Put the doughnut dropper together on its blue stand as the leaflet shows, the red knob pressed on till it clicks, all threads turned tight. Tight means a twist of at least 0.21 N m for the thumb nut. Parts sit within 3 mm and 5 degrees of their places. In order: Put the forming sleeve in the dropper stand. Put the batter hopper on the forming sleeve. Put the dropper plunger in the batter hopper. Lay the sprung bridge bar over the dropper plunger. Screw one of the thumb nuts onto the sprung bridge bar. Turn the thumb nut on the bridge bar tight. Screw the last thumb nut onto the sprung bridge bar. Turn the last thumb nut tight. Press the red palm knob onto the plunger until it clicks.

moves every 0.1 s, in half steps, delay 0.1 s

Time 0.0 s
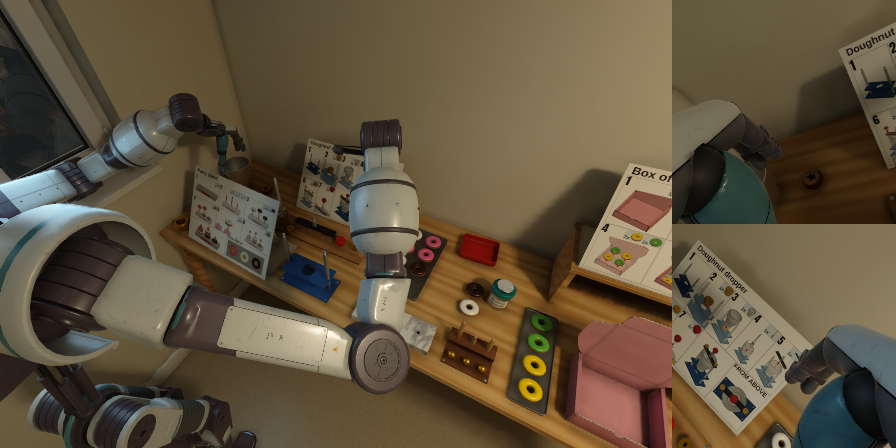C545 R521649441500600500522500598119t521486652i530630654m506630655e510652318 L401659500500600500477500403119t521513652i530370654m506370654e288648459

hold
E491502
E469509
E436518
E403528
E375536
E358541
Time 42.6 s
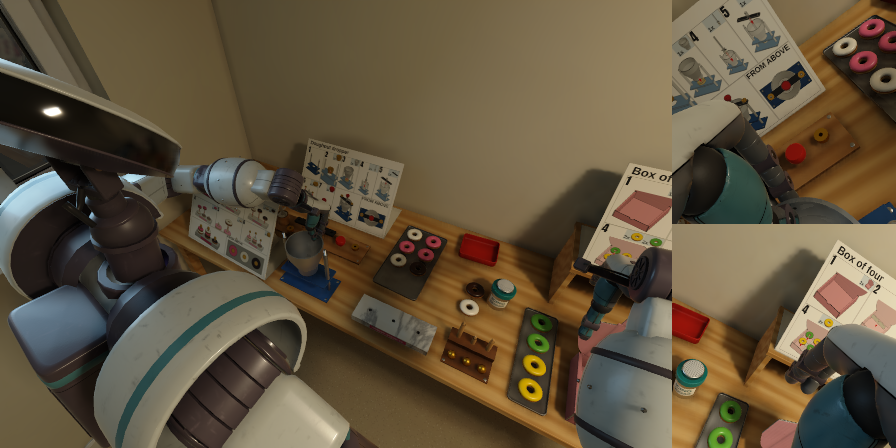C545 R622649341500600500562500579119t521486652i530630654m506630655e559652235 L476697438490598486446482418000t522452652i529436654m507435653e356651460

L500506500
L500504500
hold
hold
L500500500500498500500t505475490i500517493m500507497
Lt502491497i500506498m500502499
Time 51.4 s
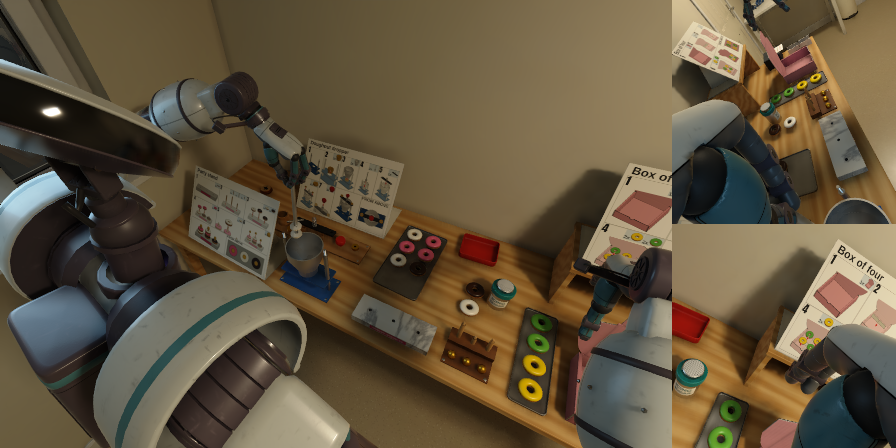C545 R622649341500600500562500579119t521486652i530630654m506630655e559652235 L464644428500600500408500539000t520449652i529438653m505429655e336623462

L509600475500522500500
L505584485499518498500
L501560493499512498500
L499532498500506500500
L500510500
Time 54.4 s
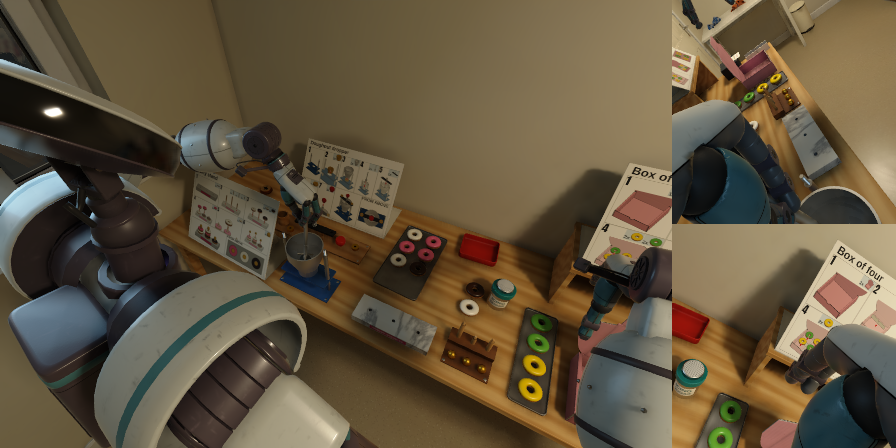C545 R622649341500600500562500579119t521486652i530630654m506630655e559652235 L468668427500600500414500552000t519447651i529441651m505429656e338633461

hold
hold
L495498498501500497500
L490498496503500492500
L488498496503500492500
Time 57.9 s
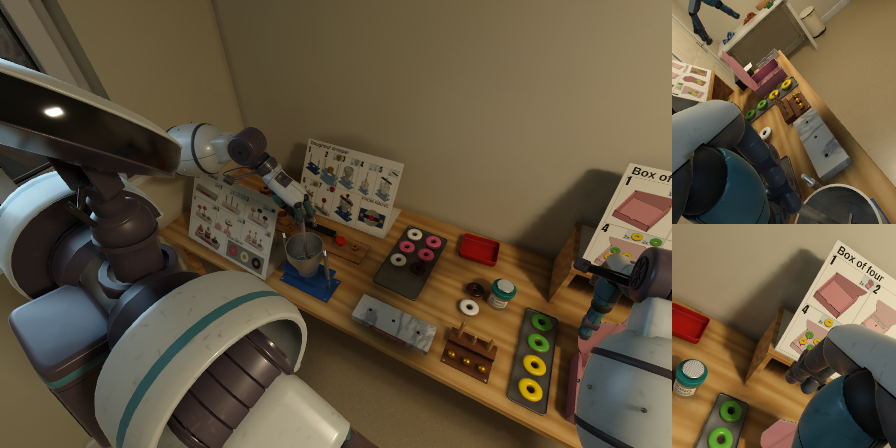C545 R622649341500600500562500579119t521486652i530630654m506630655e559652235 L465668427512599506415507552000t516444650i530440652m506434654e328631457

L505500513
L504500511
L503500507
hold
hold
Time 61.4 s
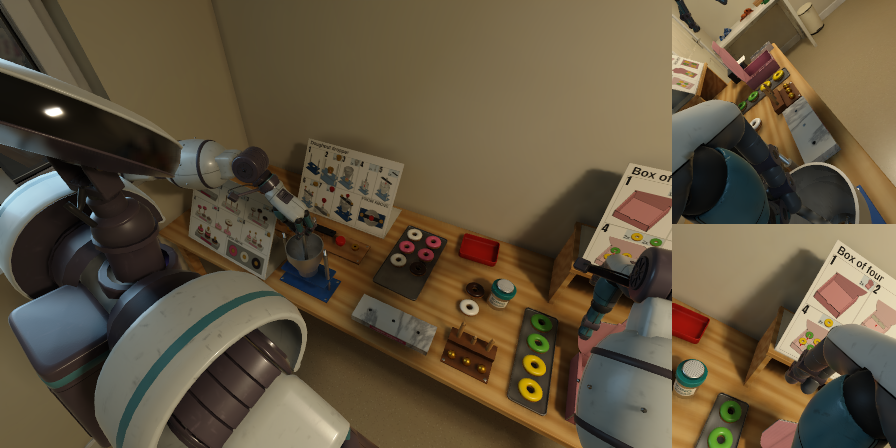C545 R622649341500600500562500579119t521486652i530630654m506630655e559652235 L464683427512599506415507552000t516444650i530440652m506434654e325635454

L500498500
hold
hold
hold
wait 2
R483506518500494500500t500502501i500498501m500497500 L500502500t507488495i499506497m501505497
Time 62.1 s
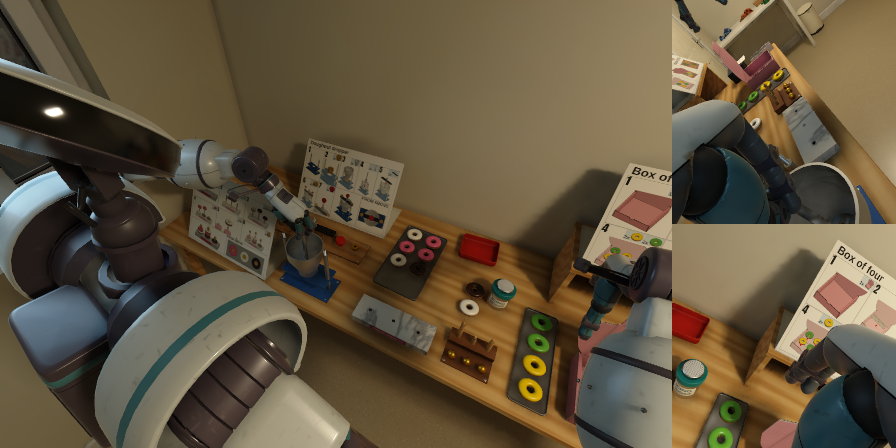C545 R622649341500600500562500579119t521486652i530630654m506630655e559652235 L464683427512599506415507552000t516444650i530440652m506434654e325635454

R463514537500488500500t500506501i500494501m500494500 L500502500500498500500t506500499i500497500m500498499
R443524556500482500500t500509501i500491501m500491500 Lt505515503i501484502m500490500
R432528566500478500500t500510501i500490500m500490500 Lt505522504i501478503m500486501
R424530574500476500500t500510500i500490500m500489500 Li501478503m500487501
R424530574500476500500t500510500i500490500m500489500 L500496500i499484502m500490501
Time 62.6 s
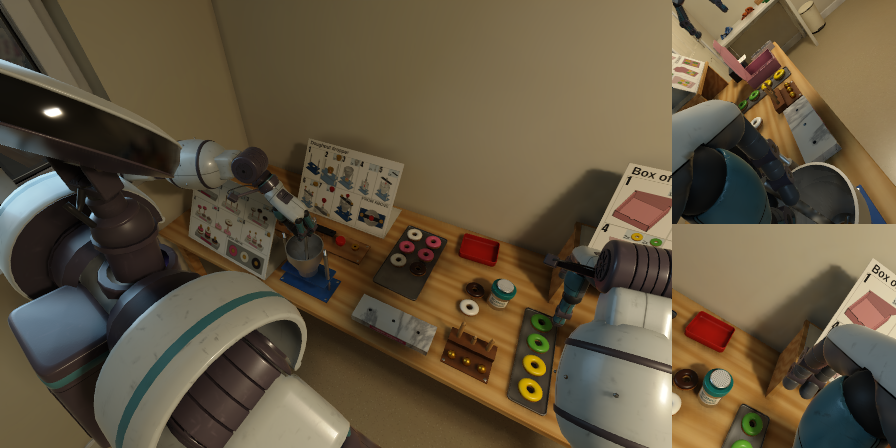C545 R607655355501600500548500588097t522499653i530616655m506617654e560655240 L464683427512599506414507551022t521462653i532422654m505419655e325635454

R424530574501476502500t500511500i500490500m500489500e502530542 L500474500t500504500i498490501m501495500
R424530574501476502500t500511500i500490500m500489500e502534547 L496450501i497493500
R424530574503476501500t500511500i500490500m500489500e501532549 L474438510500492500500t500501500i497496500
R423532572501476502500t500510500i500490500m500489500e499534552 L447444519499480503500m501502499
R422528573501476502500t500510500i500489500m500489500 L421462528497468503500i500504500m500504499
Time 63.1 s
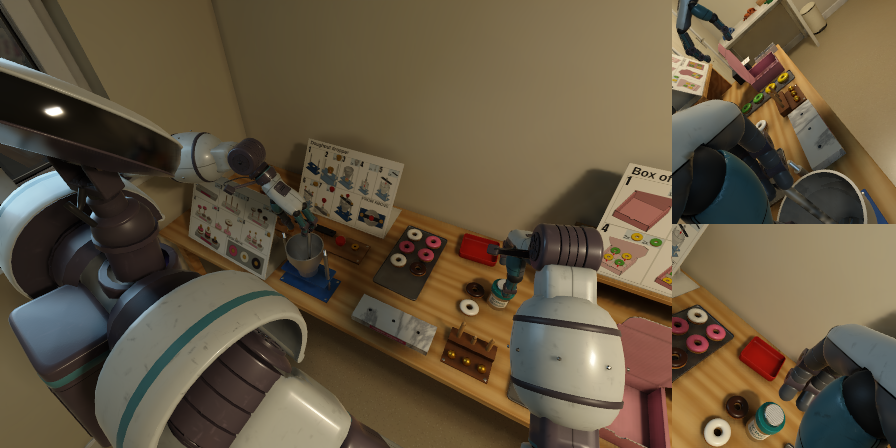C545 R589663373500600500530500595067t522514653i530601655m506601655e561663252 L460673428511599506412506547033t521466653i529411655m506414655e319627453

R420528573500476500500t500509500i500489500m500489500 L403480533497464503500i501506500m499504500
R422532573502476499500t500509500i500489500m500489500 L396492536495462504500
R423530572503476501500t500509500i500494500m500495500 L398494537495462504500i501503500
R424532574501474502500t500504500i500495500m500495500 L399496539495462504500
R424530574500476500500t500507498i500493498m500496499 L401496538497462503500
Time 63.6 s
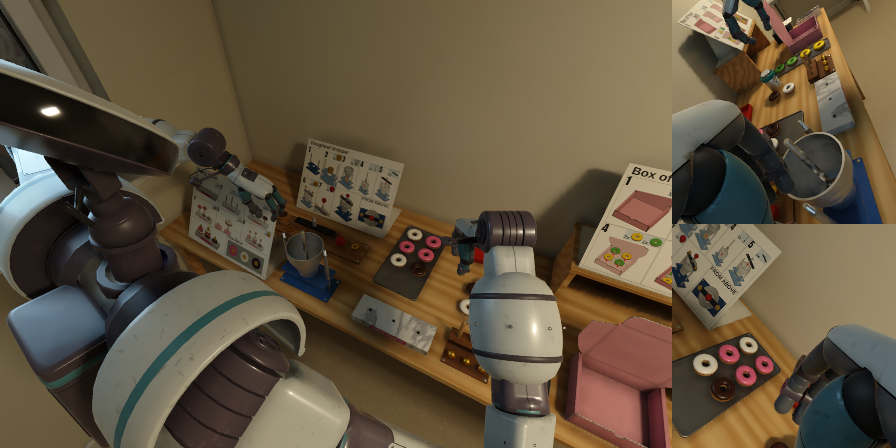C545 R568670391500600500508500600038t521528653i530587655m506587655e560671269 L434669437505600506401504516029t521466653i530417655m505418655e292599433

R424530574500476500500t500500499i500498500m500499500e487534574 L399498539497462503500
R424530574501476502500t500502500m500499500 L398498537496462501500e447394401
R422532575501476502500t500507499i500496499m500498499 L397498538494462502500
R423532572500476500500t500499501i500501500m500499500 L398498537494464502500
R423530572502476499500t500499500i500501500 L401500538496464501500
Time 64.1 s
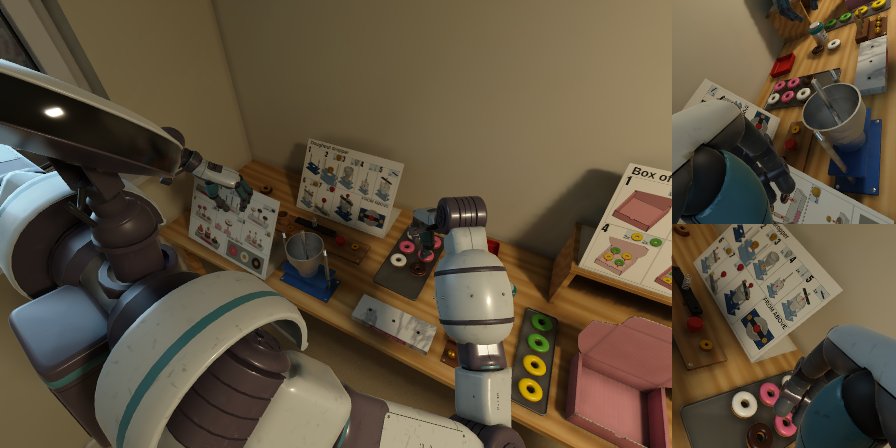C545 R546679413500600499484501599027t522534652i530581654m506583654e556679289 L405668448501600502403502478028t521466653i530418655m505418655e279571408

R424530574502476499500t500497501i500503501m500501501 L408500535497466503500
R424532574500476500500 L423500529497472503500
R424530574501476502500 L442500521498478501500
R424532574501476502500 L468502513498488501500
R424532574502476499500 L489500504
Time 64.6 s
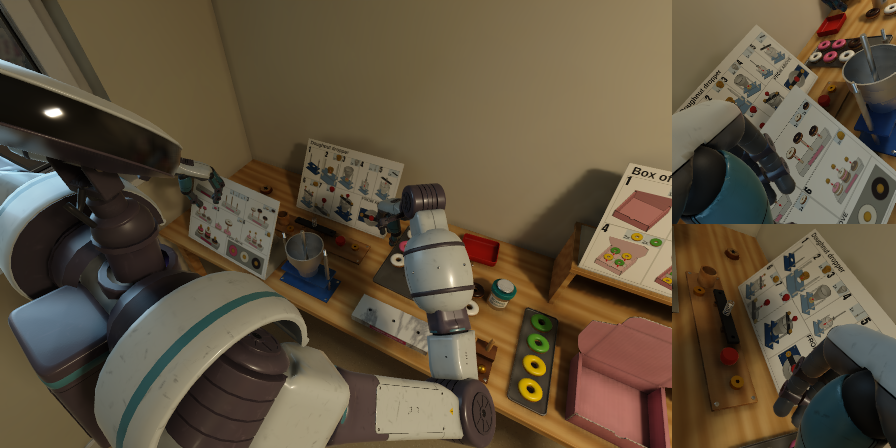C545 R525688432500600499462500593032t521531653i530584655m506584655e550683309 L387668454500600500410500456028t521466653i530418655m505418655e276559393

R423532572502476499500
R423532572500476500500
R423532572501476502500e458508577
R424532574503476501500e455506576
R423532572502476499500e456502574
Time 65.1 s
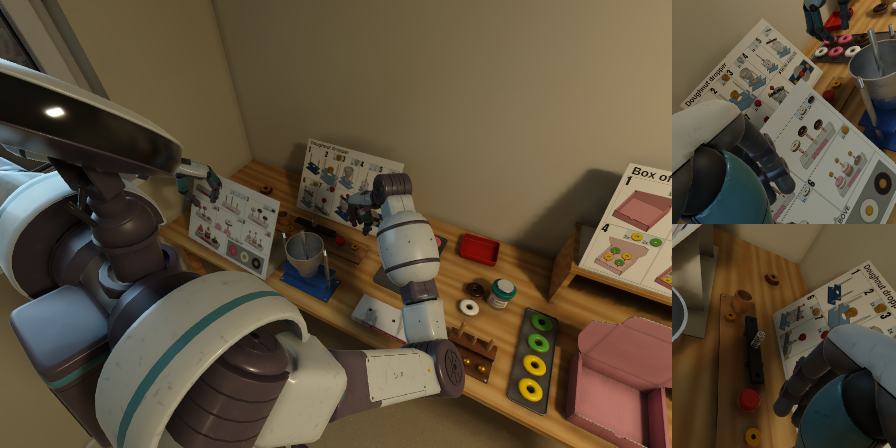C545 R507695449500600499445500583032t521531653i530584655m506584655e540684330 L387668454500600500410499456028t521466653i530418655m505418655e277559394

R423532572502476499500
R425532571502476499500
R425534571500476500500
R425534571500476500500
R423536570503476501500
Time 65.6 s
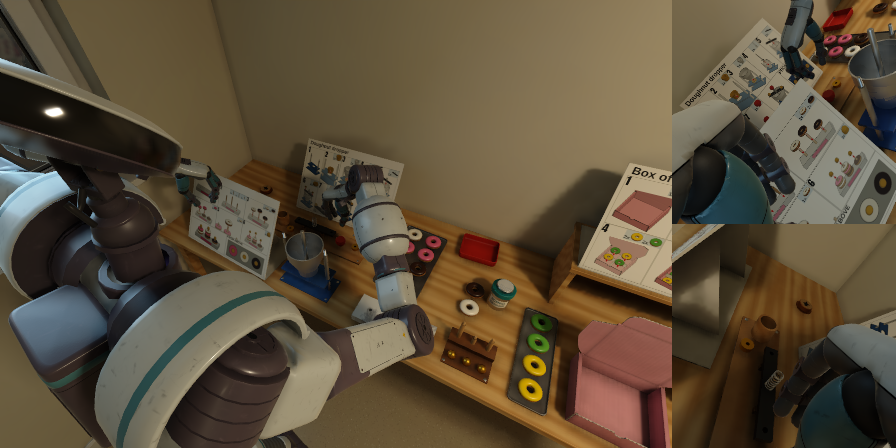C545 R485705470500600499426501567032t521531653i530584655m506584655e527682351 L387668454499600500410499456028t521466653i530418655m505418655e277559394

R426536569503478501500
R431538565502478499500
R446534552502482499500
R462528535502488499500e474480536
R483516518503494501500e494486517
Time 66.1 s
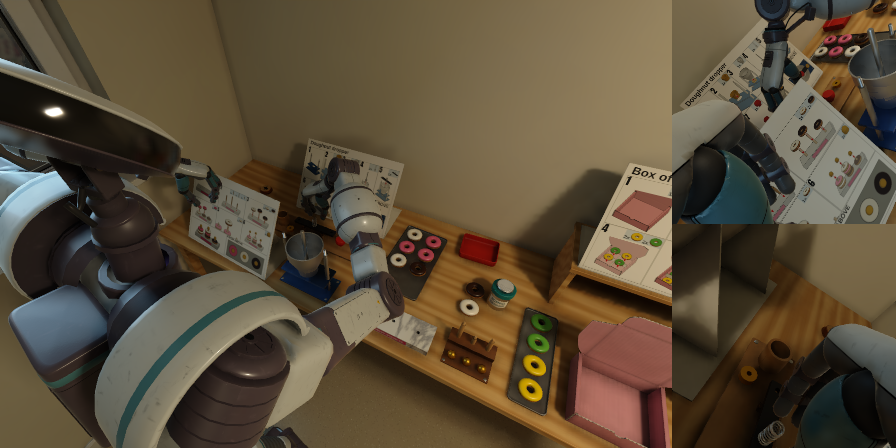C545 R469714484500600499416501554032t521531653i530584655m506584655e514676367 L387668454500600500410499456028t521466653i530418655m505418655e277559394

R498504505
hold
hold
R499518503
R495536504e501498502
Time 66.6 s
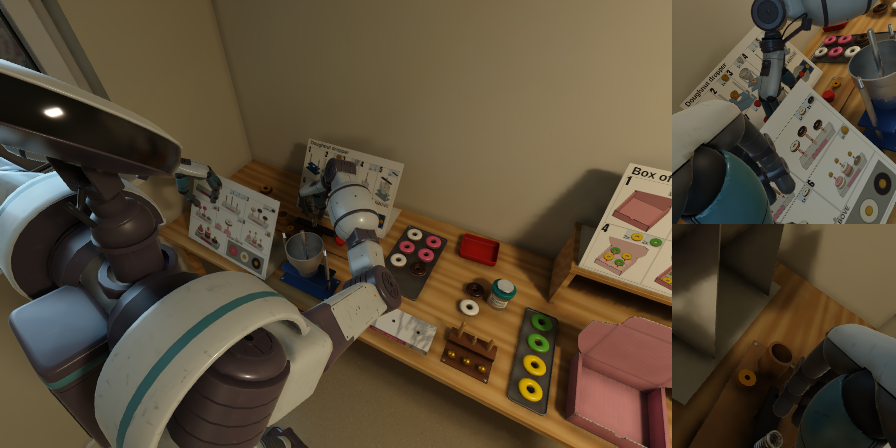C545 R468716486500600500415500552032t521531653i530584655m506584655e514676367 L387668454500600500410500456028t521466653i530418655m505418655e276559394

R494546502e509492501
R501536502e509494501
R502524499500500500500
hold
R500498500
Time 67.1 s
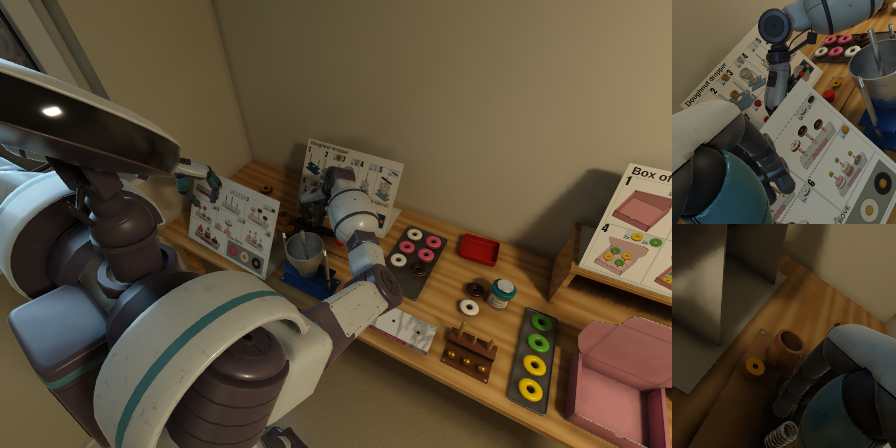C545 R468724486500600500415500552032t521531653i530584655m506584655e515675367 L387668454500600500410500456028t521466653i530418655m505418655e276559394

hold
hold
hold
Rt500504500i500496500m500496500
Rt500506500i500495500m500495500
Ri500494500m500495500
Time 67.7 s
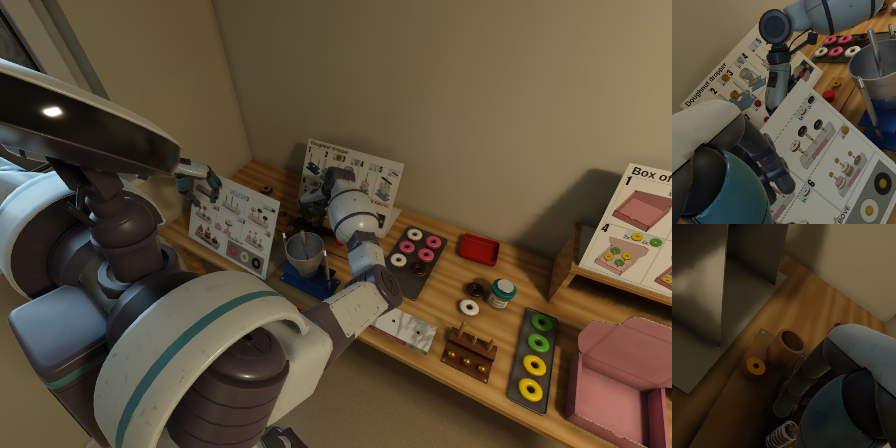C545 R468724486500600500415500552026t522534653i530581655m506581655e515675367 L387668454500600500410500456028t521466653i530418655m505418655e276559394

Rt500505500i500494500m500495500
Rt500504500i500494500m500495500
Rt500504500i500494500m500495500
Rt500504500i500494500m500494500
Rt500504500i500494500m500494500
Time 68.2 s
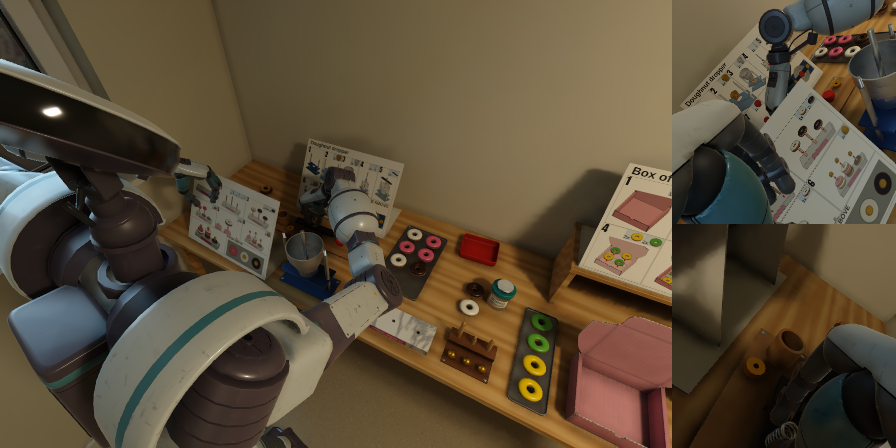C545 R468724486500600500415500552011t522541653i530572655m506573655e515675367 L387668454500600500410500456028t521466653i530418655m505418655e276559394

Rt499500500m500497500
Rt500508498i500495498m500498498
Rt501516495i500491496m500496497
Rt502523492i500488494m500494496
R502486499t502514495i499493497m500495498
